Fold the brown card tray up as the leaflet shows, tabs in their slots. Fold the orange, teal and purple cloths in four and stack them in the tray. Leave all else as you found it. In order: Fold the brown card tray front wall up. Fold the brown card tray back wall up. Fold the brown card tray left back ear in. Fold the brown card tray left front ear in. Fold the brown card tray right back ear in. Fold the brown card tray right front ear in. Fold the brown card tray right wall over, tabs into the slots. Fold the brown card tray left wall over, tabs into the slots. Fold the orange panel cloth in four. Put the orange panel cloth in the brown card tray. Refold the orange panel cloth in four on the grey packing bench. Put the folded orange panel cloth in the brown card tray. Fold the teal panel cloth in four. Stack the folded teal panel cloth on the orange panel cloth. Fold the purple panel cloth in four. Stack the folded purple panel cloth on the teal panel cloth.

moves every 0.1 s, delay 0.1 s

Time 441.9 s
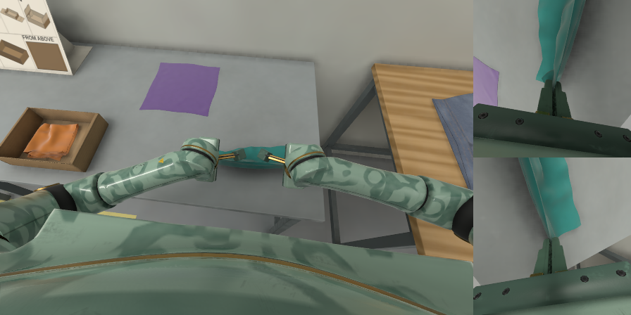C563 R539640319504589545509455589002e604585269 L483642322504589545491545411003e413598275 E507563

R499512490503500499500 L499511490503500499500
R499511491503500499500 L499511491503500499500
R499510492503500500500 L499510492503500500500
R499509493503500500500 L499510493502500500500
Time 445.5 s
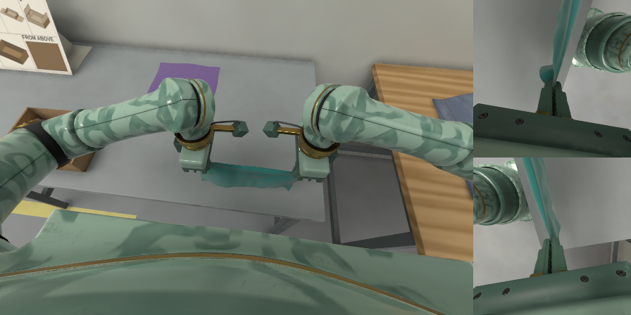C563 R537611301500600499510501600002e606568283 L481614305500600499491499400003e412579299 E507563

hold
hold
hold
hold
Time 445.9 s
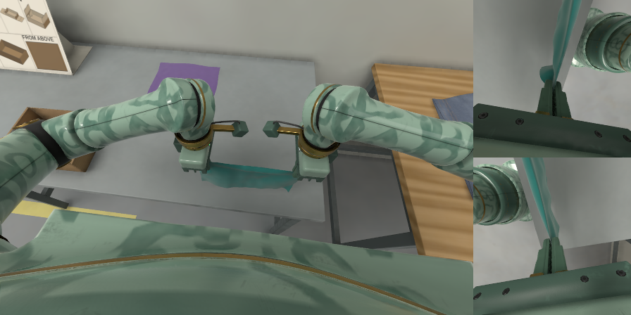C563 R537612301500600499510501600002e606568283 L481614305500600499491499400003e412579299 E507563

hold
R500501500499500500500 L500501500499500500500
R500508501498500500500 L500509501498500500500
R500514502498500500500 L500517503498500500500
R500515504498500501500 L501518505498500500500
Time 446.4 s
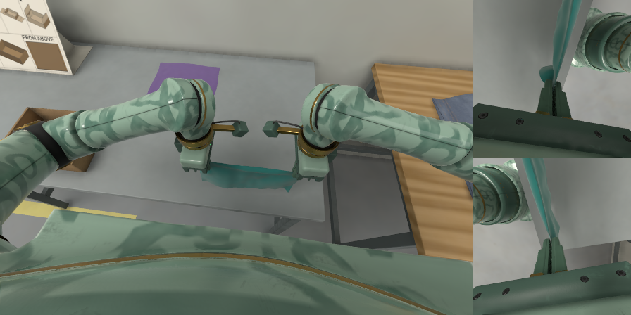C563 R537613302500600497510503599002e606569283 L481616305500600497491497400003e413580298 E507563

R501513506497500501500 L501515507497500501500
R501510509497500500500 L501512509497500501500e506509493
R501508512497500500500 L501509512497500500500
R501507515497500501500 L501507514497500500500
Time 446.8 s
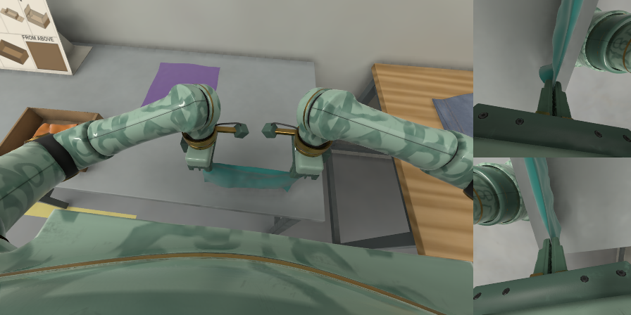C563 R537619305500600493509507599002e604573281 L482623308499600492491492401003e414585294 E507563

R502506517497500501500 L502506516497500500500
R502506518497500500500e492504503 L502505518497500500500
R502506518497500500500e491504504 L502505518497500500500
R502507516496500500500e491503505 L502506517496500500500
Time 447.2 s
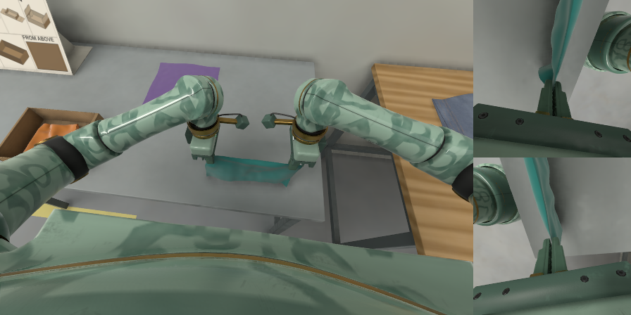C563 R538622312499599487509513599002e601574282 L482627315499599487491487401003e418586295 E507563

R502507516496500500500 L501507516496500501500
R501507516496500501500 L501508515496500501500
R501508515496500501500 L502508515496500500500
R502509514496500500500 L502509515496500500500
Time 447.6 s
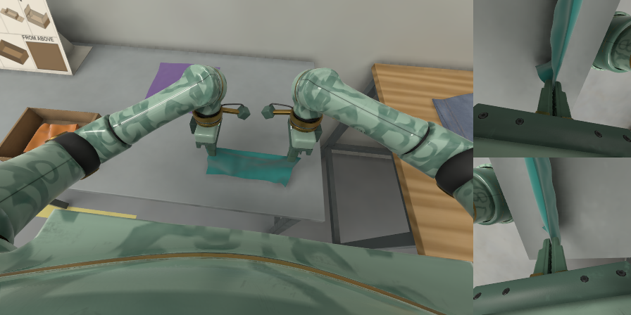C563 R539625319498598480509520598002e597575285 L483630322498598480491480402003e422586297 E507563

R502510514497500500500 L501510515496500501500
R501512515497500500500 L501510515496500501500
R502514515496500500500 L502511515497500500500e517503501
R502515515496500500500 L502512515497500500500e519503500
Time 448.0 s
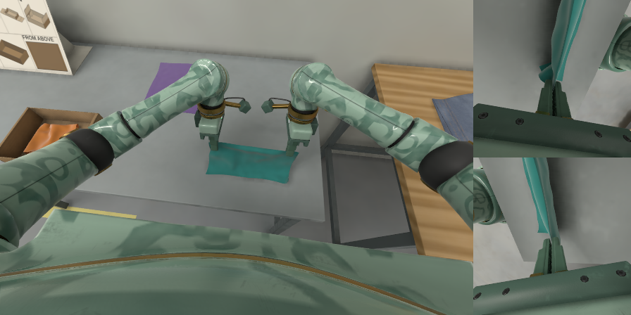C563 R539630326498597474509526596002e591576287 L484634329497596473491473404003e429586299 E507563

R502516515496500501500 L501513514496500501500
R501516514496500501500 L501513513496500501500
R501515512497500500500 L501513512496500500500
R501513510498500500500 L501511510497500500500
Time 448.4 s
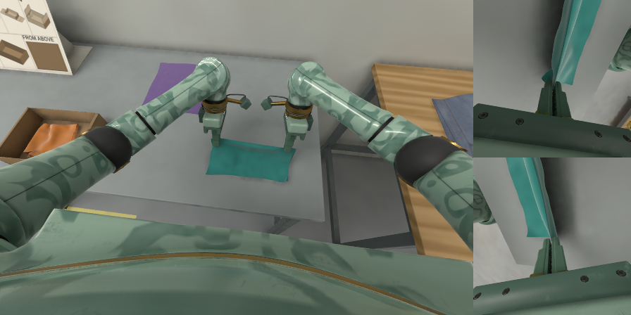C563 R540637332497594466508534594002e582577290 L484640335497594467491467406003e437586300 E507563

R501512509498500500500 L501510509
R501512509 L502511508499500500500
R501511509499500500500 L501511508
R501510508499501500500 L501510508499500500500
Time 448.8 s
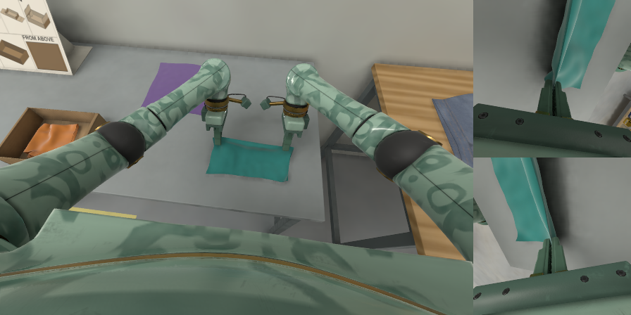C563 R541643336497593463508537592002e574577293 L485645340497593463491463408003e445584302 E507563

R501509507499501500500 L501509507498500500500
R501508506499500500500 L501509505498500501500
R500507504499500500500 L500509503499500501500
R500504502 L500505502
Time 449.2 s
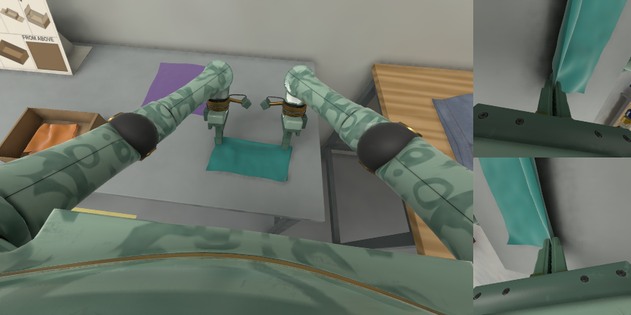C563 R541648339496592460509540591002e565574296 L485650343496591460491460409003e452580305 E507563

hold
hold
hold
L500499500500500500510
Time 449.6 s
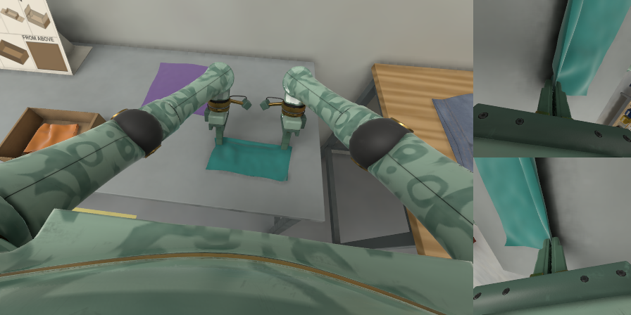C563 R541649340496592460509540591002e562573297 L485651343496592460492460409003e454579305 E507563

L500498499
L500497498500500500512
L499498497
L499498498
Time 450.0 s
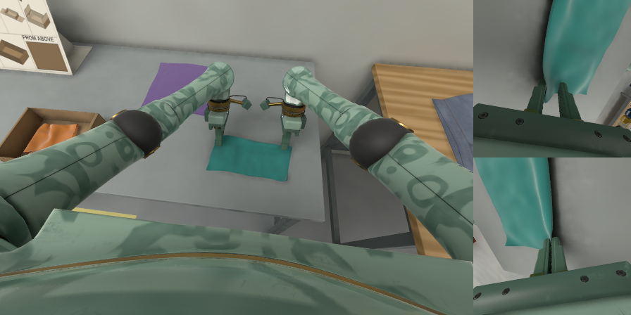C563 R541649340496592460509540591002e562573296 L485650343496592460491460409022e453579305 E507563

L500498502501500500500
L501498505503500499500
L501499507503500499500
L500499509503500500500
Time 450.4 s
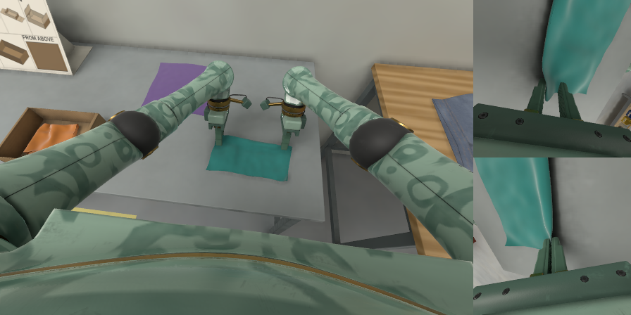C563 R541649340496592460509540591002e562573296 L485650344497592462491462408022e452580305 E507563

L502498511505500500500
L501498511506500499500
L501497509506500499500
L500496507506500499503
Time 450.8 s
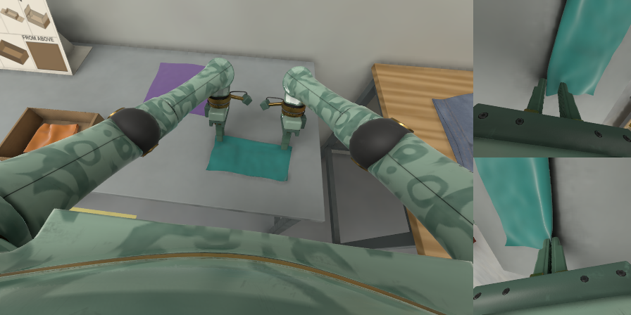C563 R541649340496592460509540591002e562573296 L486649348497595468491468406022e452579306 E507563

L500495504506500499500
L500494502507500500506
L500491501508500500500
L500488500508500499503
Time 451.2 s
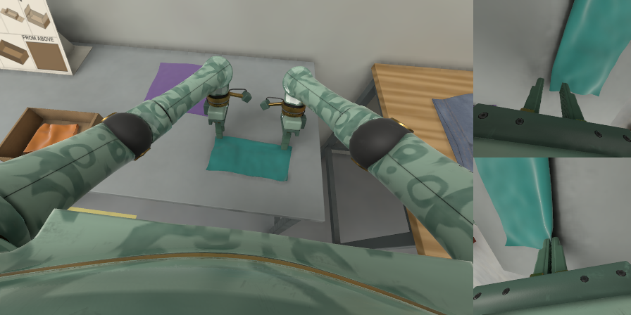C563 R541649340496592460509540591002e562573296 L486647351498597477491477403028e447581304 E507563

L500486497507499499500
L499486496507499499500
L499491497
hold
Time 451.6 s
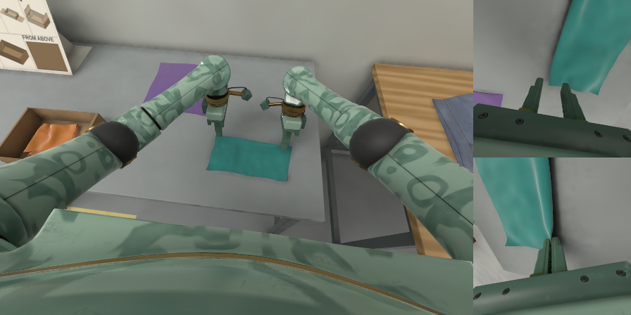C563 R541649340496592460509540591002e562573296 L486642350499599489491489401031e439585301 E507563

hold
L501500499
L502504499502501500500
L504508499503501500500
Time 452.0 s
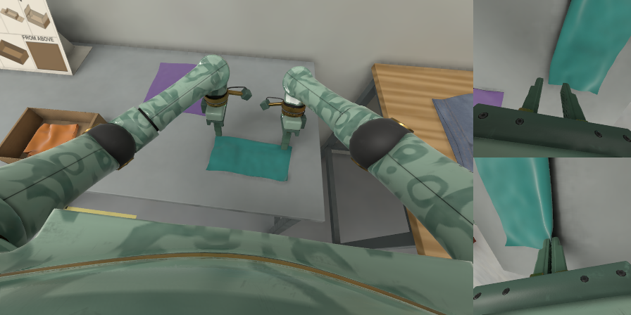C563 R541649340496592460509540591002e562573296 L486641350499599489491489401031e439585301 E507563

L505509499503500499500
L504509500503499499500
L503509500504500500500
L502509500503500500500
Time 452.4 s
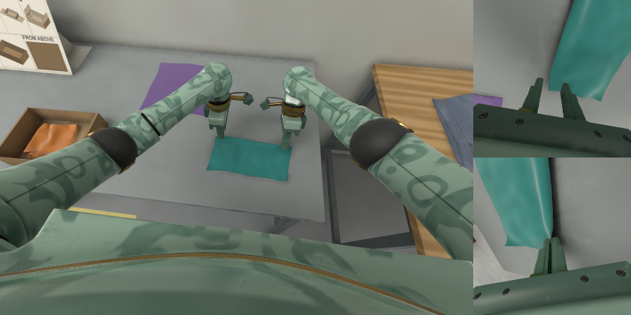C563 R541649340496592460509540591002e562573296 L487645350500600494491494401031e439587300 E507563

L501509499502500500500
L501509499
L501508500
L500507500
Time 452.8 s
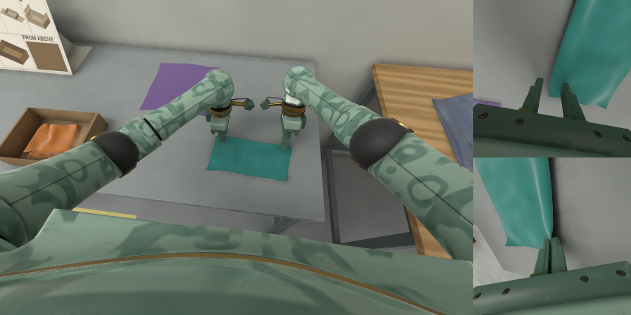C563 R541649340496592460509540591002e562573296 L488649350499600497491497400031e440588298 E507563

L500507500
L500507499
L501504499
L500501500
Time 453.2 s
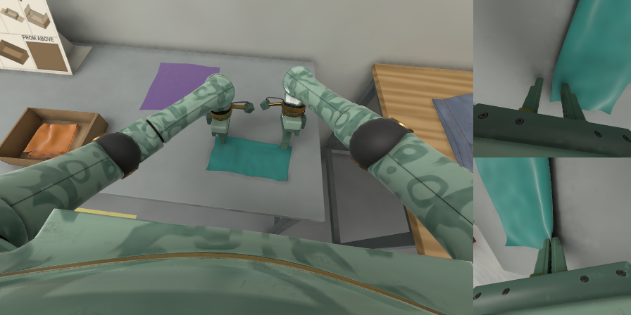C563 R541649340496592460509540591002e562573296 L488653350499600497491497400031e441588298 E507563

hold
hold
hold
L500501499
hold
L500502499
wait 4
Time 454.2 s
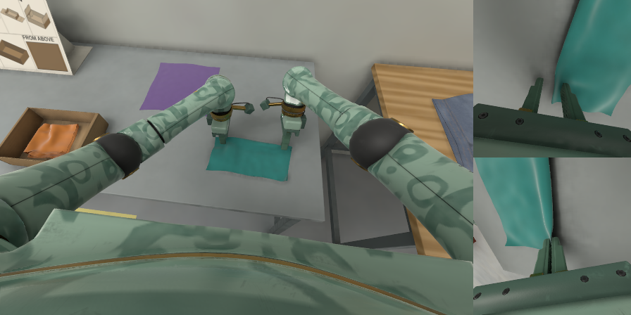C563 R541649340496592460509540591002e562573297 L488653350499600497491497400031e441588298 E507563

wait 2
L500501499500500499495
L500501498
L500501498500500500494
L499501497
L499501497501500500495
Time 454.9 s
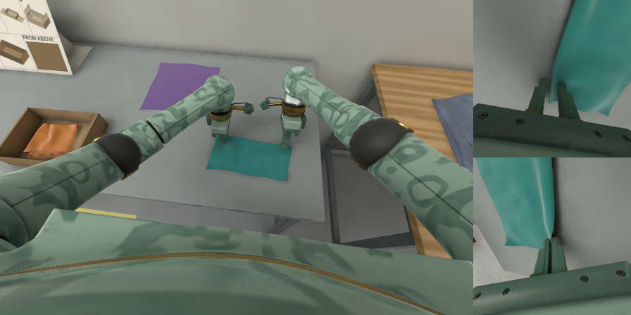C563 R541649340496592460509540591002e562573297 L488653349500600497491497401020e441589298 E507563

L500501497
L500501497500500500495
L499502497
L499501497500500500497
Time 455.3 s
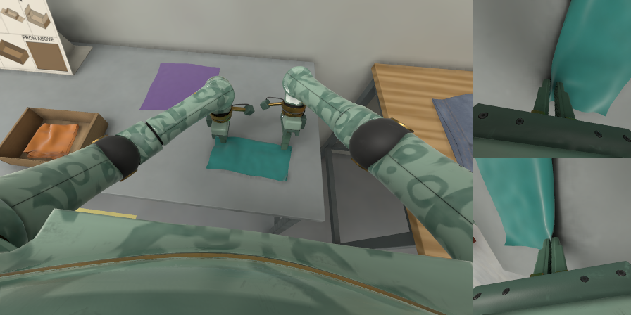C563 R541649340496592460509540591002e562573297 L488653348500600497490497400010e440589297 E507563

L499501496
L499501497500500500497
hold
hold
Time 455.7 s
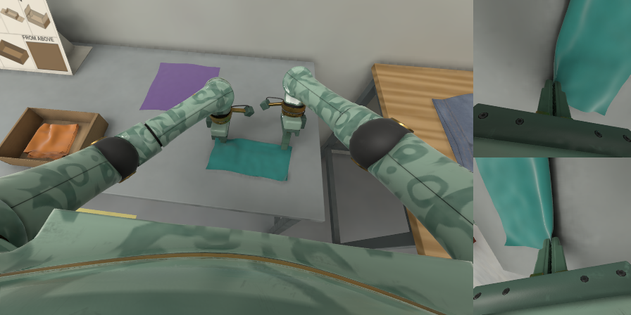C563 R541649340496592460509540591002e562573296 L488653347500600497490497401002e439590297 E507563

L500502500
hold
L500501499
hold
hold
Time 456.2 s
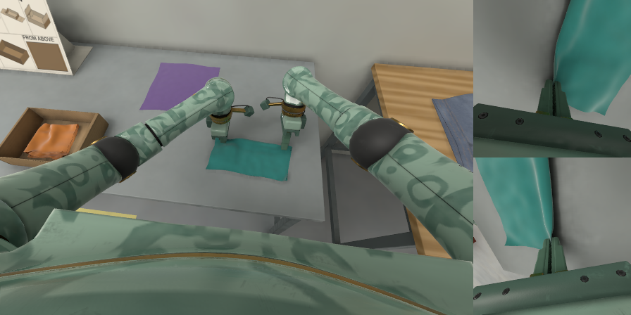C563 R541649340496592460509540591002e562573297 L488653347500600497490497401002e439590297 E507563

hold
R500494499502500500500 L499494498499500500500
R499488499504499499500 L498486496498500500500
R499484496504500499500 L498481494497500500500
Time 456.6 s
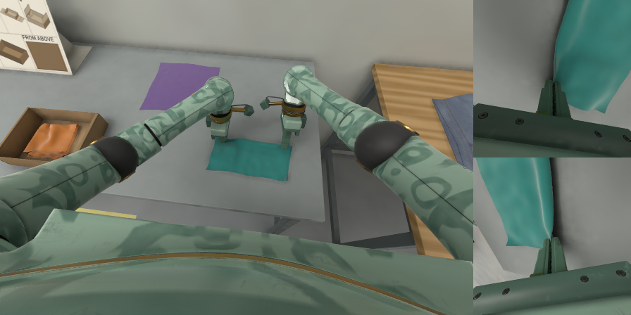C563 R541647340497593462509538592002e565574296 L488652347500600496490496401002e439590297 E507563

R498483494504500500500 L498480492497500500500
R498483494505500500500 L497480492497500500500
R498482494505500500500 L496480491
R497480492504500500500 L496478489
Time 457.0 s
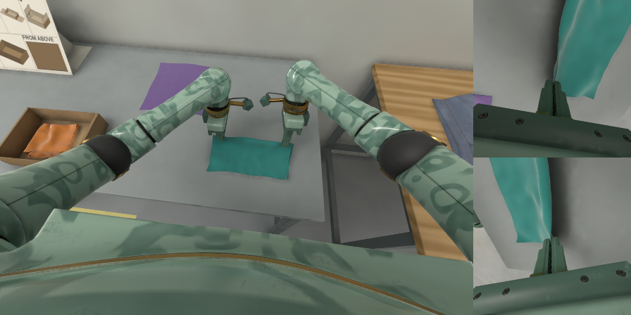C563 R540640338497595470509530595002e576577292 L487643344500600493491493401002e436589297 E507563

R495478490504500500500 L494475488
R493476487504500499500 L492473486500500501500
R491474485504500499500 L490472484
R489473484504500500500 L489473482500500500500
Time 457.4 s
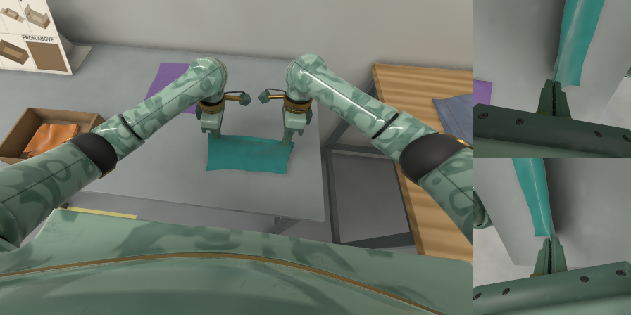C563 R538630334498597478510523597002e585576291 L484632338499600494490493401002e429587298 E507563

R489475483504500500500 L489474481500500500500
R489479483504500500500 L489478481500500500500
R489482483504500499500 L489482481500500500500
R490486483504500499500 L490486480500500500500
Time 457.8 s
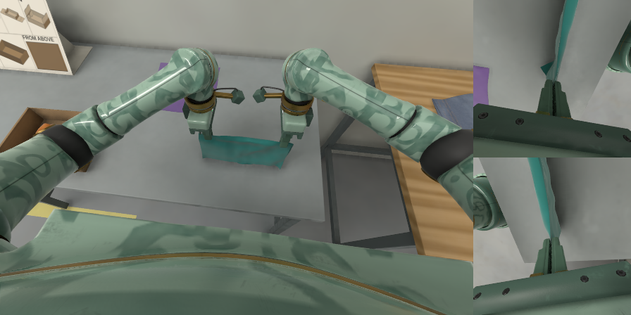C563 R533620326498599485510515598002e591572290 L479622330500600495491495401002e419583299 E507563

R491489482503500500500e504499499 L491489480500500500500e484495497
R491490481502500500500e503500499 L491491480500500500500
R491491481503500500500 L491492480
R491492481503500500500 L491492480501500500500
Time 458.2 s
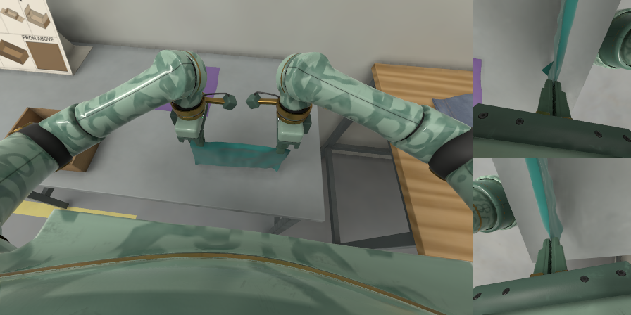C563 R529615318499600490510510599002e593571290 L475617322500600496491496401002e412580298 E507563

R491493480503500500500 L491493479
R491494479502500499500 L491495478
R492495479502500499500 L491496479500500500500
R492496478503499500500 L491497478e488498492
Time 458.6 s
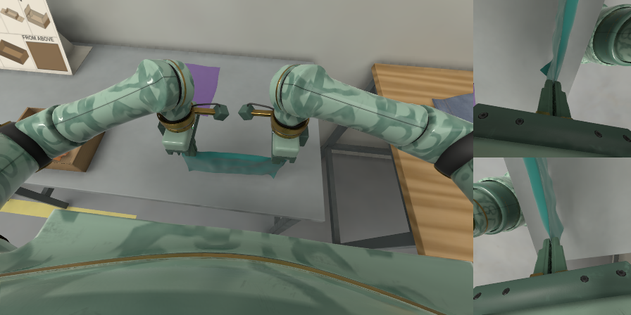C563 R525612310500600495510505599002e594569291 L472614313500600498491498400002e405577296 E507563

R492497479503499500500 L492498479501500500500e490500492
R495499487 L495498487e494500496
R498500496
hold
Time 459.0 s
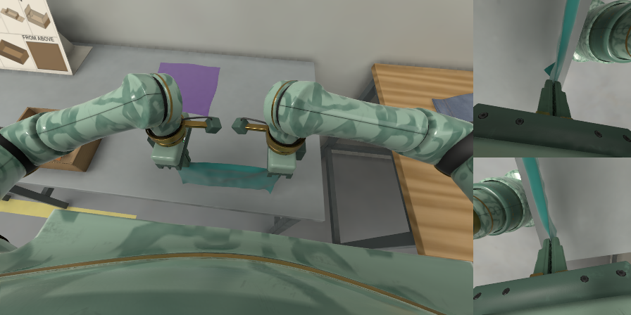C563 R523611303500600498509502600002e593569292 L469613306500600499491499400002e401577293 E507563

hold
R500499499 L500500499
hold
hold
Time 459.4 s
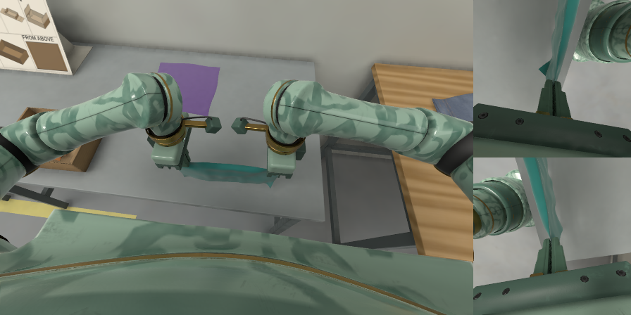C563 R522611303500600498509502600002e593569292 L469613306500600499491499400002e401577293 E507563

hold
hold
hold
hold
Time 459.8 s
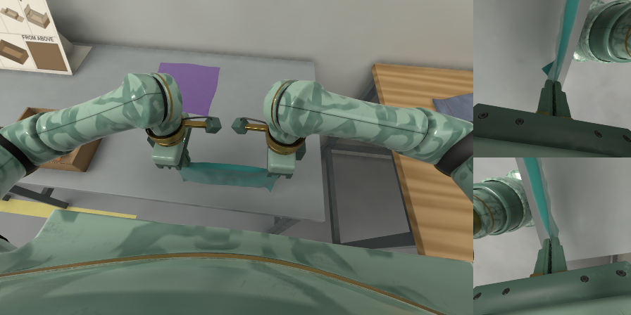C563 R522611303500600498509502600002e593568292 L469613306500600499491499400002e401577293 E507563

hold
hold
hold
hold
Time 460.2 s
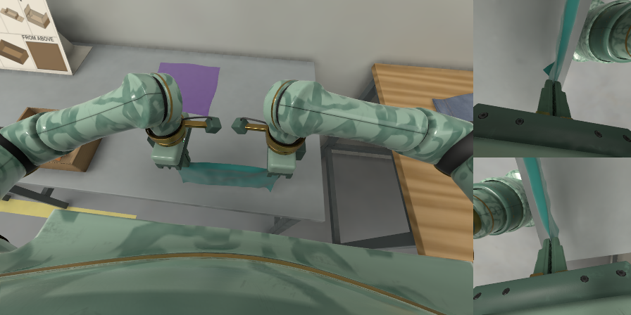C563 R522611303500600498509502600002e593568292 L469613306500600499491499400002e400577293 E507563

hold
hold
hold
hold
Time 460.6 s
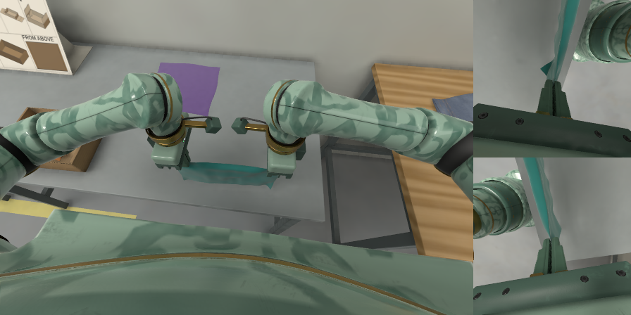C563 R522611303500600498509502600002e593568292 L469613306500600499491499400002e400577293 E507563

hold
hold
hold
hold
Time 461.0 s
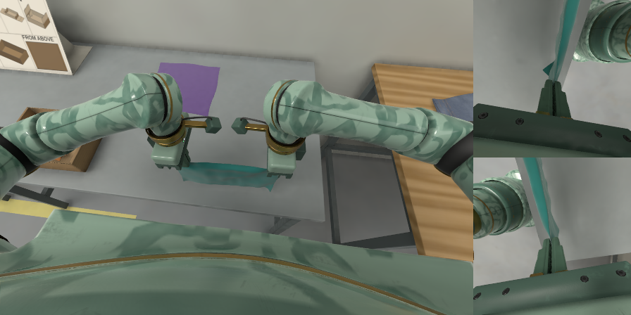C563 R522611303500600498509502600002e593568292 L469613306500600499491499400002e400577293 E507563

hold
hold
hold
hold
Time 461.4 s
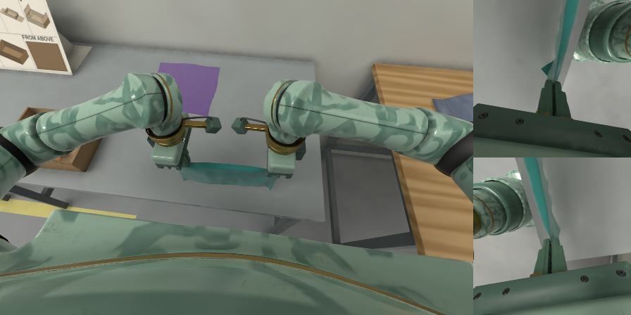C563 R522611303500600498509502600002e593568292 L469613306500600499491499400002e400577293 E507563

hold
hold
hold
hold
